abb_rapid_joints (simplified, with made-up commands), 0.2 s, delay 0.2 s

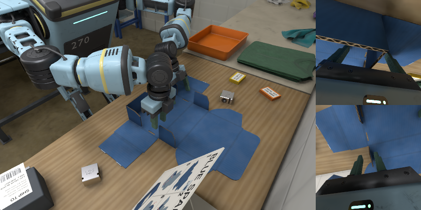R joints 117 16 -90 58 -89 91 -138, 632 -134 98, -4 -1 -100, 0 100 -1, 33. L joints 112 29 -101 102 -121 73 -99, 555 108 17, 39 0 -92, -1 100 0, 105. Torso joints 389. Base. Camera 937 -479 595, -49 55 -68, 77 64 -4
T_ROB_R: MoveAbsJ [116.9,16.3,-90.2,58.3,-89.4,90.9,-137.8], v10, fine, tool0;
T_ROB_R: g_MoveTo 33.0;
T_ROB_L: MoveAbsJ [112.2,28.9,-101.5,102.2,-121.4,72.6,-98.7], v10, fine, tool0;
T_ROB_L: g_MoveTo 104.8;
Set_torso [388.7];
Set_base [0.0,0.0,0.0];

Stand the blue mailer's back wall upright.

T_ROB_R: MoveAbsJ [114.3,10.1,-91.1,44.2,-93.0,84.7,-145.6], v300, fine, tool0;
T_ROB_R: g_MoveTo 23.8;
T_ROB_L: MoveAbsJ [110.9,27.6,-102.8,100.5,-122.3,72.4,-98.6], v60, fine, tool0;
T_ROB_L: g_MoveTo 105.5;
Set_torso [387.8];
Set_base [0.0,-0.1,0.0];
